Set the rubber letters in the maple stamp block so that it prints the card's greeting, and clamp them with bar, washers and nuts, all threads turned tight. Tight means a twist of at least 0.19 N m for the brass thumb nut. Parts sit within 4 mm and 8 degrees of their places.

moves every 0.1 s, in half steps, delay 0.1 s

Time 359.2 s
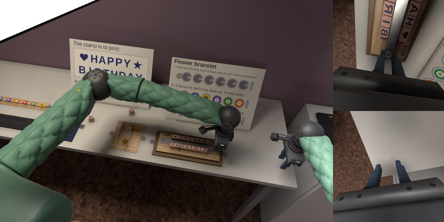C551 R628719360500600500517500598036e627662234 L563725380499600500518500598016e440658406

L497506499
L497496499
hold
hold
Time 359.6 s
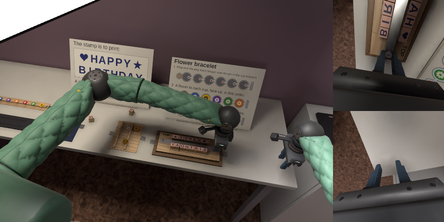C551 R628720360500600500517500598036e627662234 L563725380499600500518500598016e440658406

hold
hold
hold
L497496497499500492500
L495494498497500480500
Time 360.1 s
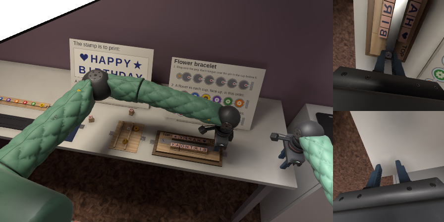C551 R628719360500600500517500598036e627662234 L563725380500600500518500598016e439659407

L496496499496500478500
L496500499
L497504499
L501506497
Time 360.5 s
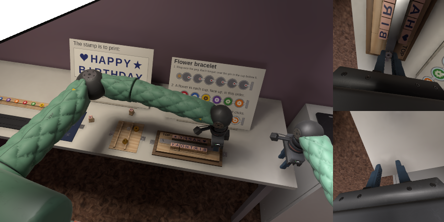C551 R628719360500600500517500598036e627662233 L563726380511599498518500598016e433661410

L499508498
L497508499
L497506499
hold
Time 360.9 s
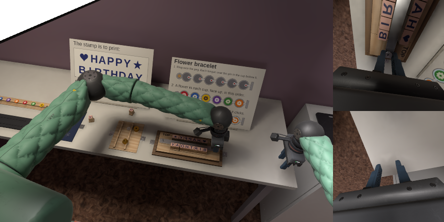C551 R628720360500600500517500598036e627662234 L563728380511599498518500598016e434662409

hold
hold
L497496499500500500513
hold
hold
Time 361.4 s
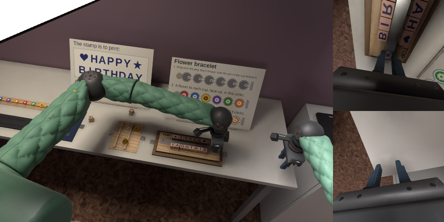C551 R628719360500600500517500598036e627662234 L563728380511599498518500598030e434662409

hold
L497490497
L497476497
L494466500
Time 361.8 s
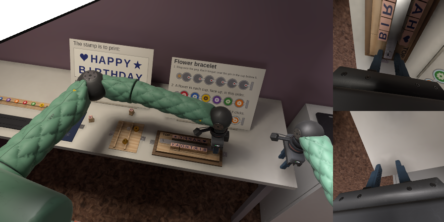C551 R628720360500600500517500598036e627662234 L563726380511599498518500598029e433661410

L490462502
L474470505
L449484512
R497496499 L421494522
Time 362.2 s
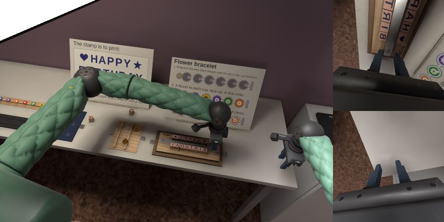C551 R628720360500600500517500598036e627662234 L555721383511599498518500598029e428658412

L400496530501500502500
L386496533499500504500
L380498533499500504500
L376498534499500504500
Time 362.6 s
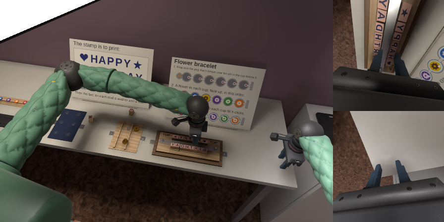C551 R628719360500600500517500598036e627662233 L531721390509600499518500598029e406657419

L376498534500500506500
L376498534501500508500
L378498534500500506500
L376498535500500506500e393492503
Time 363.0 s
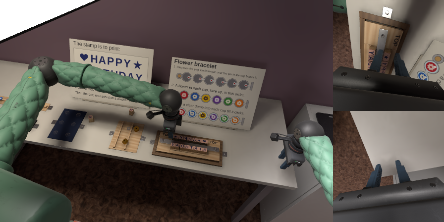C551 R628720360500600500517500598036e627662233 L504721398505600499517500598029e381656422

L374498535500500506500
L378496534502500506500
L377498536502500506500
L386498533
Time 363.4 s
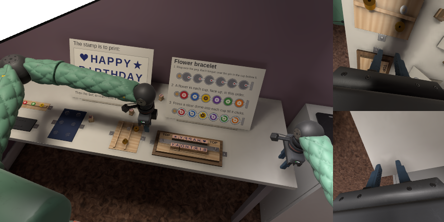C551 R628719360500600500517500598036e627663233 L478721406502600500518499598029e355655421

L398498529499500503500
L420500521499500503500e439498484
L445502514e460498489
L472502506501500502500
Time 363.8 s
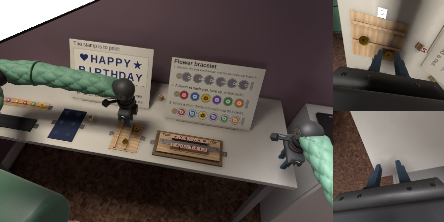C551 R628719360500600500517500598036e627662233 L464721410501600500518500598029e338654417

hold
hold
L498496501
hold
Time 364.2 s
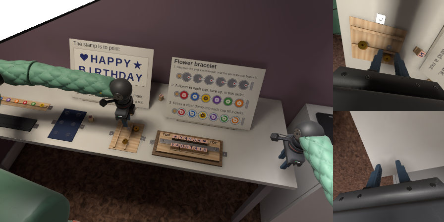C551 R628720360500600500517500598036e627662233 L463721410500600500518500598029e337654416

L497504499
L497516499
L498526501
L498534501
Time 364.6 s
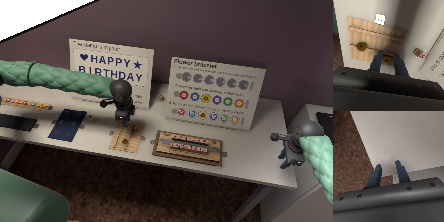C551 R628719360500600500517500598036e627662233 L463726411500600500517500598029e337656417

L500538500
L500538500
L497530499
L497518499
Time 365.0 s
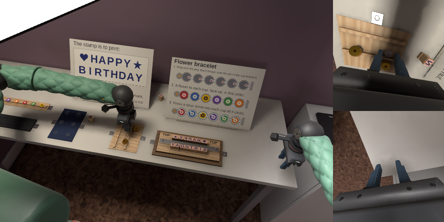C551 R628720360500600500517500598036e627662233 L463733411500600500518500598029e338661417

L497508499
hold
hold
L497498499500500500470
hold
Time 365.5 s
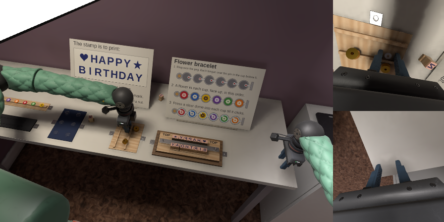C551 R628719360500600500517500598036e627662233 L463735411500600500518500598029e338662417

hold
hold
hold
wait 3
L499484498
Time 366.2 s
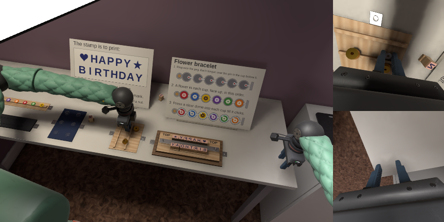C551 R628719360500600500517500598036e627662233 L463735411500600500518500598016e338662417

L499468498
L502450495
L508444493e518468504
L529456485e538474510
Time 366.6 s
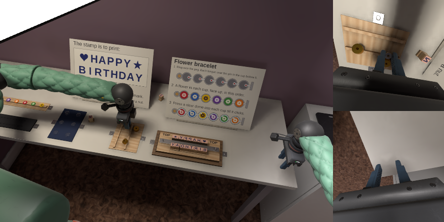C551 R628719360500600500517500598036e627662233 L465725410500600500517500598017e338657417

L552476474
L577490461
L595496452
L605498449
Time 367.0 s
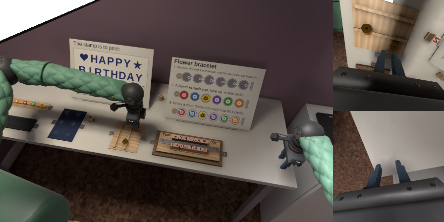C551 R628720360500600500517500598036e627663233 L480723403500600500518500598016e356655421

L606496446e624502512
L595496451
L577498459
L552502473
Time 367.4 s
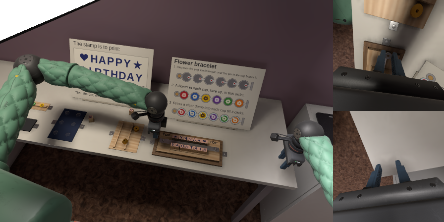C551 R628720360500600500517500598036e627663234 L501723393499600500517500598016e379655422

L532506482
hold
L501498497
hold
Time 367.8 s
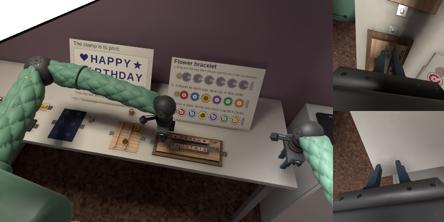C551 R628719360500600500517500598036e627663233 L505724391500600500517500598016e383656422

hold
L497498499
L494500500
L491500499
L493500498
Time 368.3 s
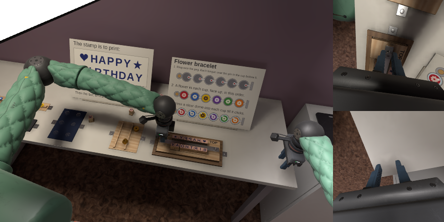C551 R628720360500600500517500598036e627663233 L505724391500600500518500598016e383656422

L496502499
L497504499
L497504499
L497506499
